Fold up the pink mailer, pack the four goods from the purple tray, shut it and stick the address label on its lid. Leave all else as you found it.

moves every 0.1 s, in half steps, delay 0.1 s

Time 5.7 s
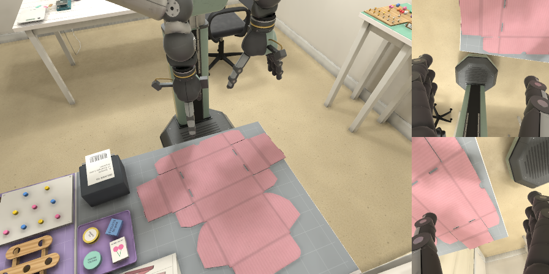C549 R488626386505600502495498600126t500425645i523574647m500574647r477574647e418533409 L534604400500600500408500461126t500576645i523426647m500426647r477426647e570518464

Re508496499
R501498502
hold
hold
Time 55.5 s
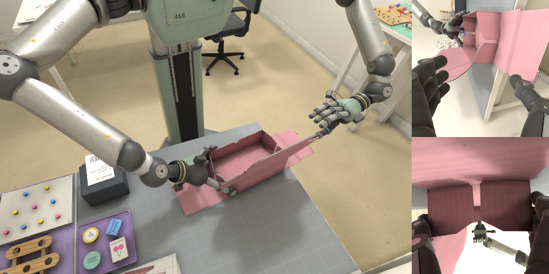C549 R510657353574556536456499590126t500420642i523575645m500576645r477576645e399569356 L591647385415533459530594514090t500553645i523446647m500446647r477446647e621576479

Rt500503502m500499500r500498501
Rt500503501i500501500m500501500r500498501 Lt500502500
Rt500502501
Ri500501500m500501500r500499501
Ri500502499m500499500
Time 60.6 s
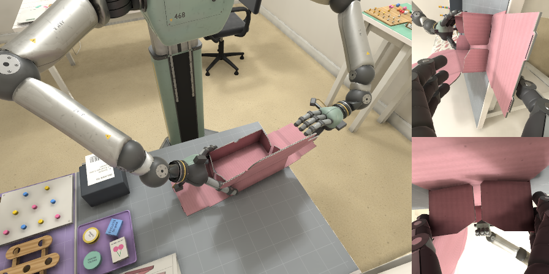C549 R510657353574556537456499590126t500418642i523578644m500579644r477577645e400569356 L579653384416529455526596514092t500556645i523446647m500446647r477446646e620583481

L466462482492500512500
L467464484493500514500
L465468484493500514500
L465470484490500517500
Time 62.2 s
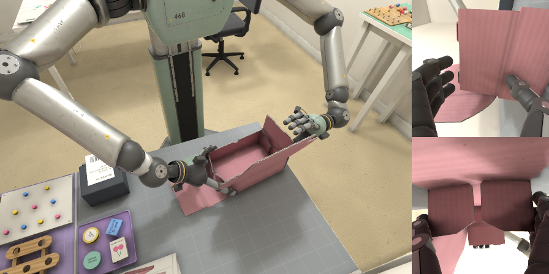C549 R510657352574556536457499590126t500418642i523578644m500579644r477577645e399569356 L563643374413489453490599495070t500544645i523455647m500456646r477456646e611601478

L496504500t500495500
L496504500t500490499i500508500m500508500r500508500
L496504500501500497500t500493499i500507500m500507500r500507500
L495502498504500494500t500490499i500508500m500508500r500508500
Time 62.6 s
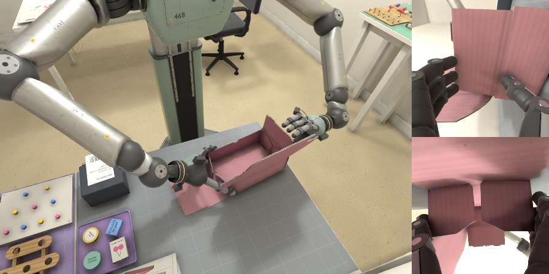C549 R510657352574556536457499590126t500418642i523578644m500579644r477577645e399569356 L562644374412490453492600495056t500536644i523462647m500463646r477463646e611601477

L494500496506500489500t500494500i500506500m500506500
L490500496510502478500t500504501i500500501m500499500r500499500
Rr500498501 L487500495515502470500t500505501i500499500m500499500r500499500
L487500495516500467500t500506502i500499500m500499500e525438487
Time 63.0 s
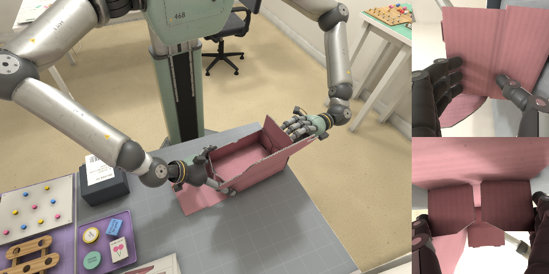C549 R510657352575556536457499590126t500418641i523578644m500579644r477577645e399569356 L561645372412507453506600503051t500534644i523466647m500466646r477466646e615594476

L487502495518500466500t500501501i500502500m500502500r500501500
Rt500503501 L488504497518500466500t500497500i500503500r500502500
L488504497518500466500t500491498i500506499m500504499r500504499
L490506496518500466500t500487497i500508499m500506499r500506499
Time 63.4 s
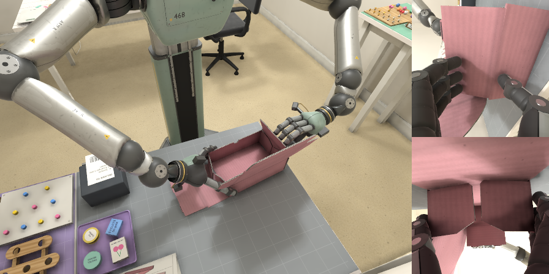C549 R510657352575556536457499590126t500418641i523578644m500579644r477577645e399569356 L559646371417533455529594515048t500533645i523466647m500467646r477467646e619583474

Rt500504502i500498501m500498501r500496502 L490506498520500465500t500488497i500509498m500506499r500506499
Rt500505503m500497502 L490506498520500465500t500490498i500508499m500505500r500506500
Rr500495503 L490506498518500466500t500492499i500508499m500505500r500505500
Rr500495502 L491504499517500464500t500496500i500504500m500504500r500503500
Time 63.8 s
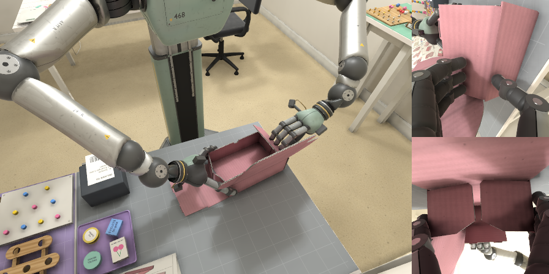C549 R510657352574556536457499590126t500419642i523577645m500579644r477576645e399569356 L558648370428557461550582527033t500524643i523473645m500472646r477473646e620575469

L491504499517502464500t500499501m500502500r500502500
Rt500504502r500497501 L491506499520502465500t500502501i500500501
Rt500503502i500501500m500498501r500498501 L491508499520500465500t500505502i500499501m500499501r500499501
Rt500503501i500501499r500499500 L491510499519500464500t500507502i500498501m500498501r500498501e480464432
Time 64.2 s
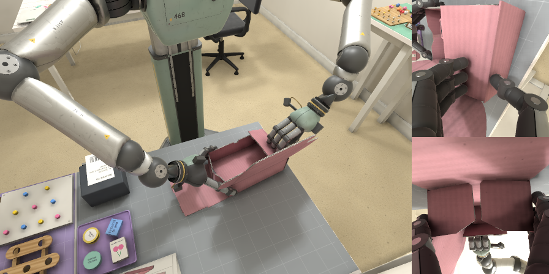C549 R510657352574556536457499590126t500418642i523577645m500579644r477576645e399569356 L556649370444578470568563537032t500524643i523474646m500474646r477474646e618569460

Rm500499500 L491510499517500464500i500497501
Rt500503501i500501499 L494512501518500466500t500505501
L496514500520500465500
L496516500519500464500r500499500
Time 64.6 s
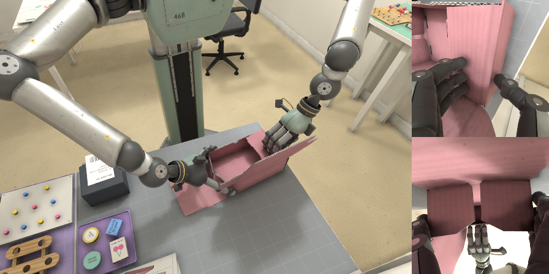C549 R510657352574556536457499590126t500418641i523578644m500579644r477577645e399569356 L555652369465592481581540543040t500530645i523472647m500472647r477472646e612562446

Rt500505502i500499501m500497501r500496502 L498518501519500464500t500500501
Rt500506503i500498501 L499520503519500464500t500499500
Ri500497501m500496502r500494503 L501518502518500466500t500498500i500501500
Rt500506503i500497501r500493503 L502518504517500469500t500497499i500502500m500502500r500501500
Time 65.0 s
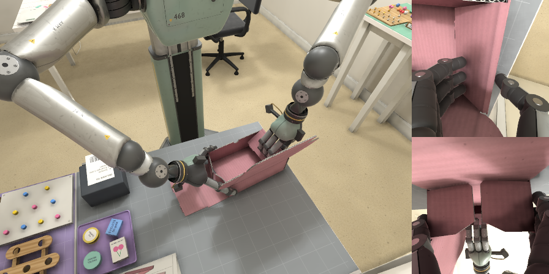C549 R510657352574556536457499590126t500419642i523576645m500578644r477577645e399569356 L554656369490599495588511547040t500530645i523472647m500472647r477471646e601559430

L503516503513500475500i500501500m500501500r500499500
Rt500505503i500499501 L509512505506500484500i500501499r500501500
Rt500504502m500498501r500496502 L511510506t500494499i500503500m500502500r500503500
Rt500504502i500500501m500499500r500497501 L512510508r500503500e497498497
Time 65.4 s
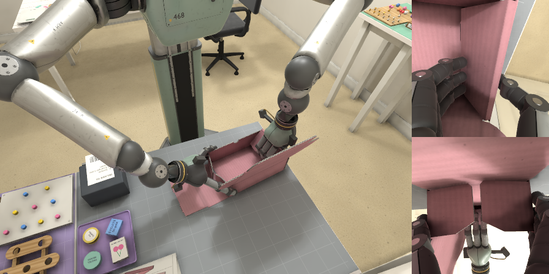C549 R510657353574556537457499590126t500418641i523576645m500578644r477576645e400569356 L554659369499600499588501547036t500527644i523474646m500473647r477472646e595558424

Rt500503502i500500499r500498501 L512508508501500497500i500503500m500503499
Rm500500501r500498501 L509504507t500496499i500503499m500504499r500503499
Ri500501499m500500501 L509504505t500496499i500503499
Rr500498501 L509502505r500503500
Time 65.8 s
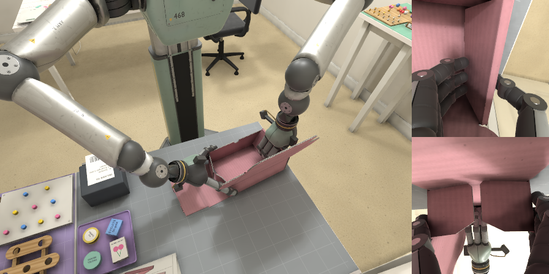C549 R510657353574556536457499590126t500417641i523577644m500580644r477577645e400569356 L556660369500600500588500547029t500522644i523476646m500475646r477475646e594558424

Rt500503501i500502499 L507502506
Rm500498500 L507502506i500502500
Rr500499500 Lt500499500i500503500m500503500r500502500
Ri500501500 Lt500498500
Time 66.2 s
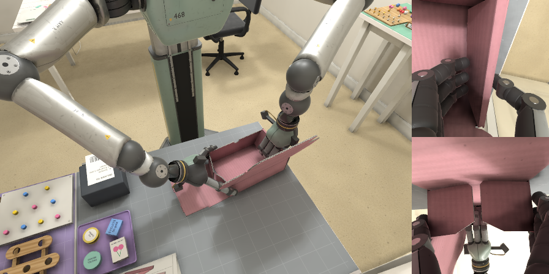C549 R510657353574556537456499590126t500418641i523578644m500579644r477577645e400569356 L557660370500600500588500547027t500521643i523477646m500476646r477476646e595558425

Rt500503502i500500501r500497501 Lt500497500i500503500m500503500r500503500
Rt500506503i500498501m500498501r500495502 Lt500496500i500503500m500503500
Rt500509504i500495502m500496502r500493503 Lt500496499i500504499m500504499r500504499
Rt500507503i500497501m500497502 Lt500495499i500505499m500505499r500504499
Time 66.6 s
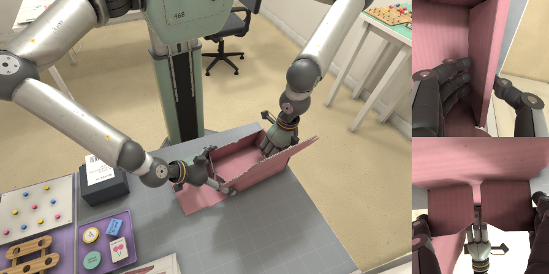C549 R510657353574556537456499590126t500419642i523577645m500578644r477577645e400569356 L557660370500600500588500547022t500518643i523479646m500478646r477477646e595558425

Rt500505503 Lt500494498i500505499m500506499r500505499
Rt500504502m500498501 Lt500494498i500505499r500505499
Rt500503502m500499501r500496502 Lt500493498i500505499m500505499r500505499
Rt500503501i500501499m500499500r500497501 L502498504t500493498
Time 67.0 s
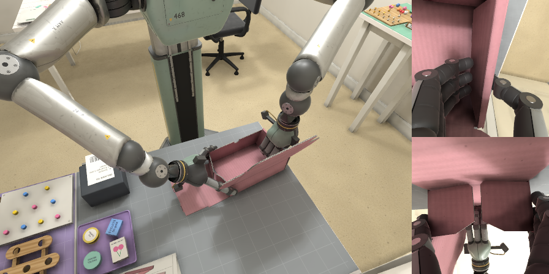C549 R510657353574556537456499590126t500418642i523576645m500579644r477577645e400569356 L557660370500600500588500547016t500516643i523482646m500482646r477481646e595558425

Ri500501500r500498501 Lt500493498i500504499m500504499
Rt500503501i500502499r500498501 Lt500493498i500504499m500504499r500504499
Rt500502501 Li500504499m500504499
Lm500504499
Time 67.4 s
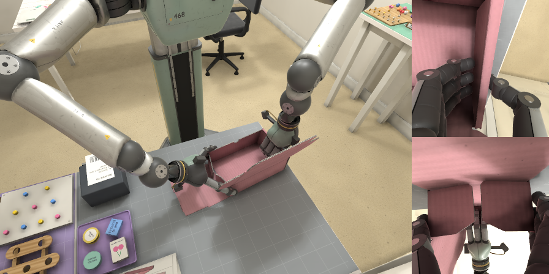C549 R510657352574556537456499590126t500419641i523578644m500579644r477578645e400569356 L557660370500600500588500547012t500513642i523484645m500484645r477483645e595558425

Rt500502501r500496501 Lt500494498i500504499
Rt500503502i500500501r500495502 Lr500503500
Rt500504502i500499501 Li500503500m500503500
Rt500505503i500498501m500497501r500495502 Lt500494498
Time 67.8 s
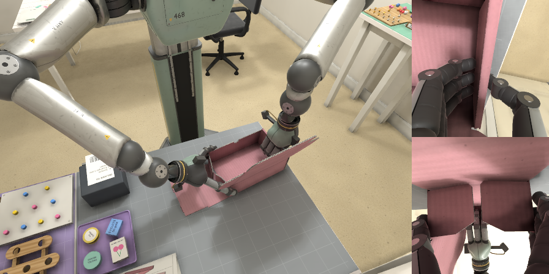C549 R510657352574556537456499590126t500418641i523578644m500579644r477577645e400569356 L557660370500600500588500547010t500513642i523486645m500485645r477485645e595558425

Rm500498501 Lm500503500
Rt500504502i500499500r500496502 Lt500493498i500503499m500503499r500502499
Rt500503502i500501500 Lm500503499r500503499
Rm500499501r500497502 Li500503499
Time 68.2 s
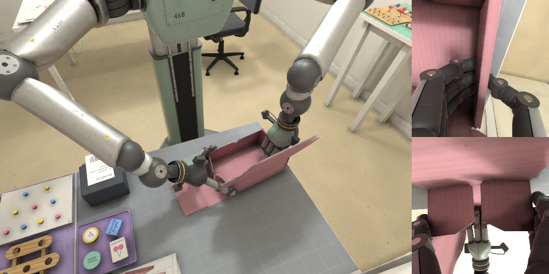C549 R510657352574556536457499590126t500418642i523577645m500578644r477577645e399569356 L557660370500600500588500547008t500512643i523487645m500486646r477486645e595558425

Lm500503499
Rt500503501i500501499r500497501 Lt500493497r500502500
Rr500497501 Lm500503499
Rm500499500
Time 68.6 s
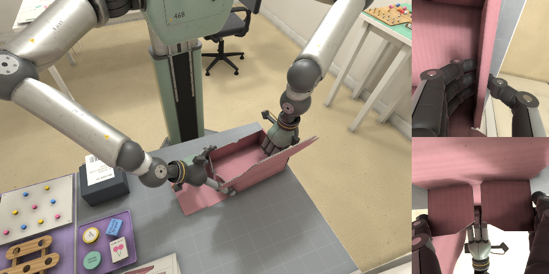C549 R510657352574556536457499590126t500418641i523578644m500579644r477577645e399569356 L557660370500600500588500547007t500512643i523488645m500487645r477486646e595558425

Rr500498501 Lt500493498
Rt500501501
R499496503m500500501r500499500 Li500503500
R495494498t500499500m500501500r500500499 Lt500492497m500503499r500502499
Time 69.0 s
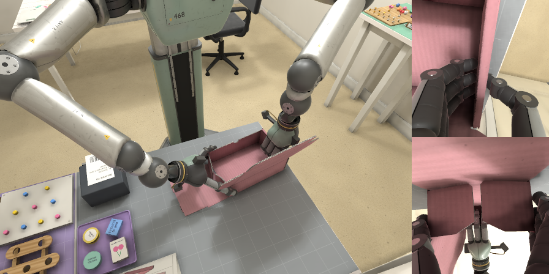C549 R510657352574556537457499590126t500417641i523578644m500580644r477577645e399569356 L557660370500600500588500547006t500511643i523488646m500487645r477487646e595558425

R484490494i500501500r500501500 Lr500503499
R472484490500500500500t500503502i500500501m500498501 L501498502i500504499m500504499
R465472500508504499500i500496503r500501500
R465458515516510496500t500503501i500492503
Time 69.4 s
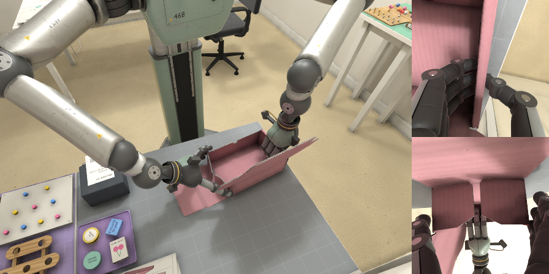C549 R505653351575555537458497591126t500418642i523579644m500579644r477579644e394567358 L557660370500600500588500547005t500510643i523488646m500487646r477487646e595558425

R468444533524514494500i500489502r500500499 Lr500504499
R473436544530516494500i500488501
R496442552534516492500i500489500
R522450558534516492500t500499500i500490500
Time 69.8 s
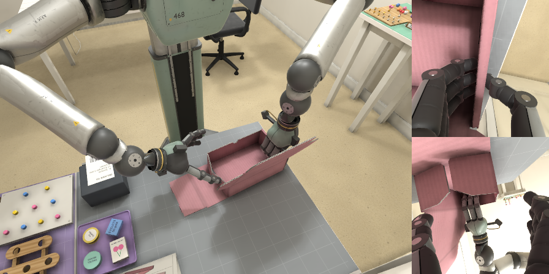C549 R501640361583541538469477592126t500420642i523563647m500578645r477579644e382567365 L557660370500600500588500547005t500510643i523488646m500487646r477487646e595558425

R543458560534516492500i500489500r500501500
R552462560534516492500t500504502i500501500m500496502r500500501e509516496
R555464562534516492500t500510504i500500501m500493503r500496502e515520494
R557466563534516494500t500506503i500499500m500496502r500497502
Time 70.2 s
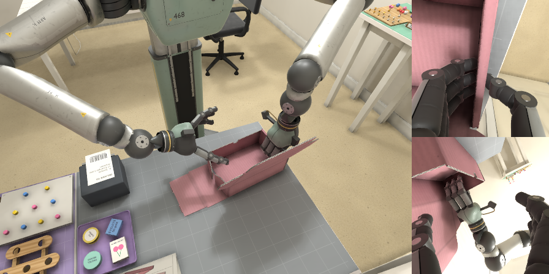C549 R512631373589527537478455587126t500424645i523560647m500574646r477578645e382570365 L557660370500600500588500547005t500510643i523488646m500487646r477487646e595558425

R566476563534514498500t500507501m500494500r500495502
R577486563533514501500t500508500m500493500r500493502
R581490561533514501500t500510499i500497499m500490499r500490501
R574494557529512501500t500510500i500497500m500490500r500489501e560540479
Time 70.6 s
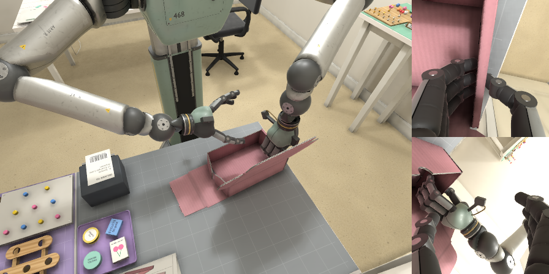C549 R526628385592520534486437576117t500432645i523555647m500566647r477571647e391579362 L557660370500600500588500547005t500510643i523488646m500487646r477487646e595558425

R557500541518508501500t500509500m500490500r500489500
R540506527t500508500i500499500m500495500r500490500
R530508513t500507500m500495500r500489500
R527508512t500506500m500495500r500496500
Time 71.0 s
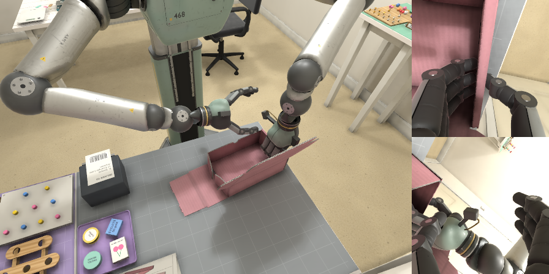C549 R536629391593517532488430571098t500442646i523553647m500558647r477558647e400584359 L557660370500600500588500547005t500510643i523488646m500487646r477487646e595558425

R526510511t500500499r500496500
R527510512t500500499r500498500
R529508512m500499500r500501500
R529508512t500503500i500497500m500497500r500498500
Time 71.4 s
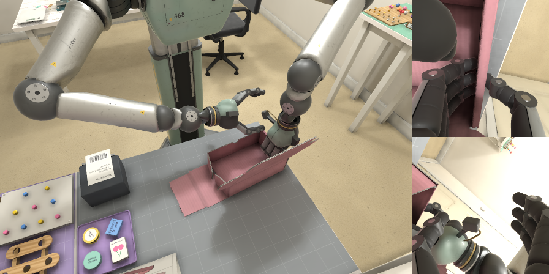C549 R542631393593517532488431571093t500443645i523553647m500554647r477554647e406587358 L557660370500600500588500547005t500510643i523488646m500487646r477487646e595558425

R527508512t500501500i500499500m500499500r500499500
R524510511t500502500m500499500r500499500
R516520506i500501500r500499500e523512499
R503528503e515510500
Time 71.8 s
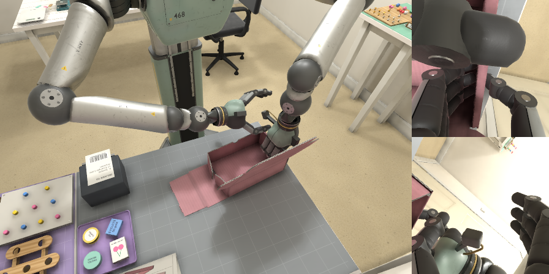C549 R547635395593517532488431571090t500445645i523552647m500552646r477554647e412590358 L557660370500600500588500547005t500510643i523488646m500487646r477487646e595558425

R496528500
R490526498
R490524496
R490528496
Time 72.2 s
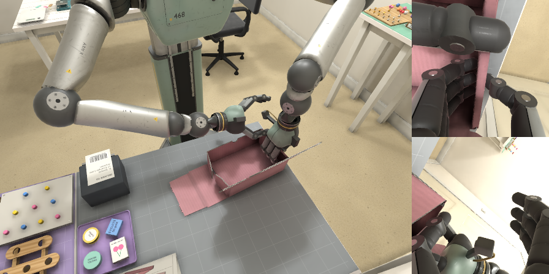C549 R547639393593516532487431572085t500450645i523552647m500552646r477553647e412592358 L557660370500600500588500547005t500510643i523488646m500487646r477487646e595558425

R488534497t500495500 Li500505498m500505499r500503499
R486538497t500491500
R485534500t500486499
R486530504t500481499
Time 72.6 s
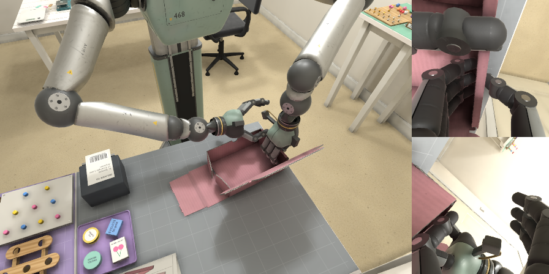C549 R546641392594515532486433573076t500459646i523552647m500552646r477553647e412593359 L557660370500600500588500547005t500510643i523488646m500487646r477486646e595558425

Rt500478498
Rt500475497
Rt500473496
Rt500471496
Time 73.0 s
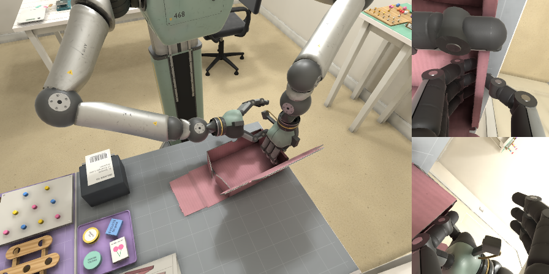C549 R546641392594514532485433573078t500457646i523552647m500552646r477553647e412594359 L557660370500600500588500547005t500510643i523488646m500487646r477486646e595558425

R488526503t500469495 Lt500490496i500507497m500507497r500506498
R491506504t500467494 Lt500483491i500512495m500512495r500510496
R491482504t500466493 Lt500480489i500513494m500513494r500512495
R488464498506504508500t500468492 Li500514494m500514494
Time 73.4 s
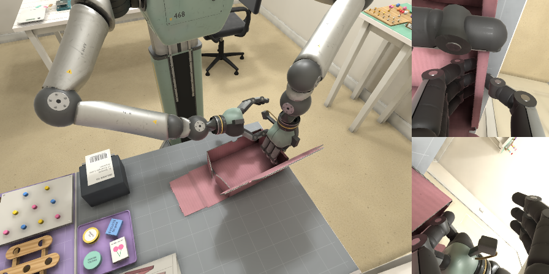C549 R546639394593516533486432572090t500445645i523552647m500552646r477553647e411592359 L557661370500600500588500547004t500509643i523488646m500487646r477487646e595559425

R482456488e475466493 Lr500512496
R455462476e454460500
R426472460t500512503e428456509 Lr500511496
R412480453t500520506e419458519
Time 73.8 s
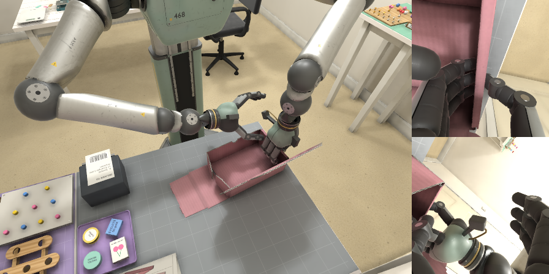C549 R536631388593518531489431571111t500424639i523552647m500552646r477553647e400584359 L557660370500600500588500547004t500509643i523488646m500488646r477487646e595558425

R414480452503500501500i500502500m500502500r500501500e423460524
R425482452510500509500t500512503e438460522
R435488454518500516500e450462519
R443492453522500521500e463466516
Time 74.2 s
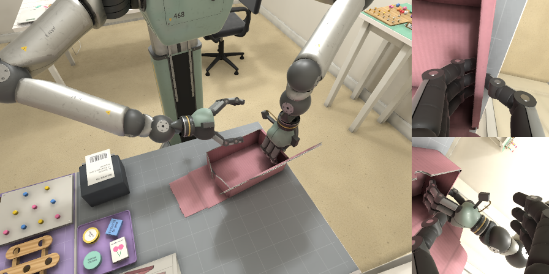C549 R517628376592523533496424565094t500442645i523554647m500554647r477554647e385575364 L557660370500600500588500547004t500509643i523488646m500488646r477487646e595558425

R447494451524500525500e472466512
R448496450526500526500
R448498450526500526500
R449502452524500527500
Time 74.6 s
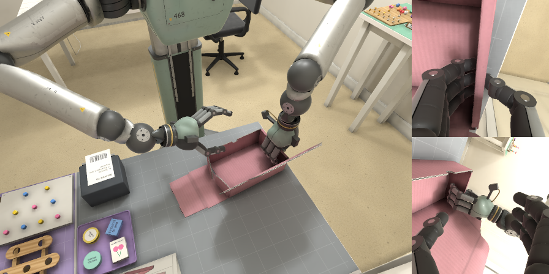C549 R506628364587533538511413549093t500443645i523554647m500554647r477554647e379569367 L557660370500600500588500547004t500509643i523488646m500488646r477487646e595558425

R454508452524502525500
R466526462524506525500
R479546472525508524500
R491562480525510522500
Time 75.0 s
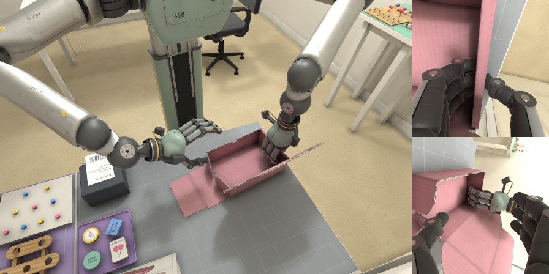C549 R499634357582539541527409533093t500443645i523554647m500554647r477554647e380567367 L557660370500600500588500547004t500509643i523488646m500488646r477487646e595558425

R502566484520512522500
R522556500513510516500e538516477
R542538517508506508500
R557520528503500503500
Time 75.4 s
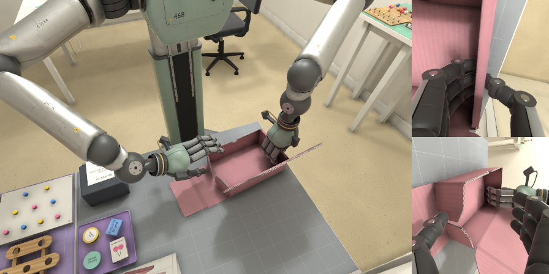C549 R505647357580543541539410519093t500443645i523554647m500554647r477554647e387572362 L557660370500600500588500547004t500509643i523488646m500488646r477487646e595558425

R557508532501494502500
R550500542498488501500t500501500
R539500551497484499500
R524498551499484498500
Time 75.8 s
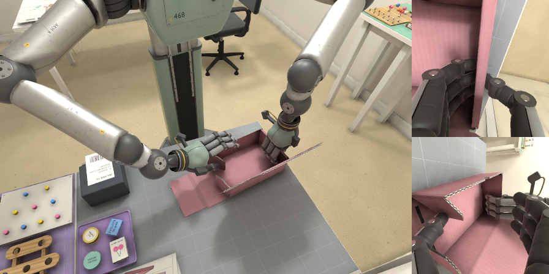C549 R515647366576544548537410524093t500443645i523554647m500554647r477554647e396574358 L557660370500600500588500547004t500509643i523489646m500488646r477487646e595558425

R511500545500488500500
R503498527
R499498507
R487496469500508500500t500501501 L501502502500500500500
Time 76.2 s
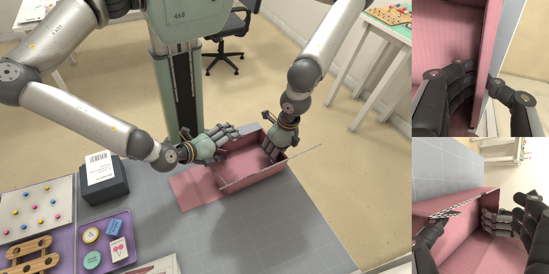C549 R515647370574544551536410525093t500444645i523554647m500554647r477554647e397574358 L557660370500600500588500547004t500509643i523489646m500488646r477487646e595558425

R473494437500518500500 L501506502499500503500
R449488431500520500500e461484515 L504506505495500509500
R429482435500516500500 L507506506492500517500
R423476442 L509506507492500521500
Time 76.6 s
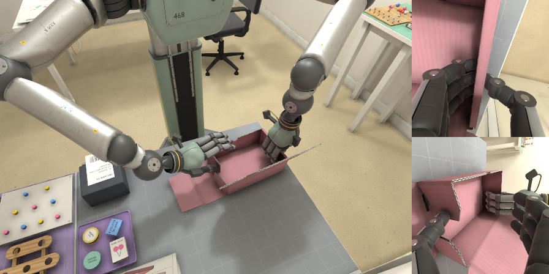C549 R502644354580544541539410520092t500444646i523554647m500554647r477554647e388571361 L557661370491600495588510546003t500509642i523489646m500488646r477486646e599560429

R421472447 L512508508490498522500t500482491r500513495
R423468446500500500500t500499499 L512508508490498522500
R419470443 L513508510488500523500
R422482444500500500500 L513508510490500522500
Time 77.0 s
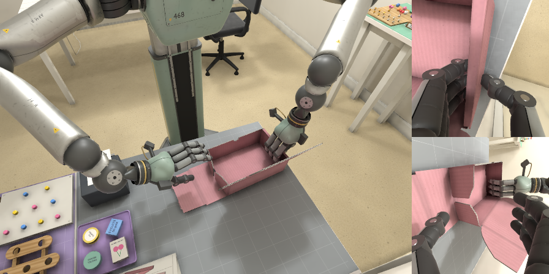C549 R485638342580544540539410520093t500444645i523554647m500554647r477554647e380566366 L559661371475596487585528545003t500508642i523488646m500487646r477486647e608563439

R423494446 L513508510490500522500
R443518459 L508508508495500513500t500484492m500516493r500514494
R462540473
R485556489501500497500
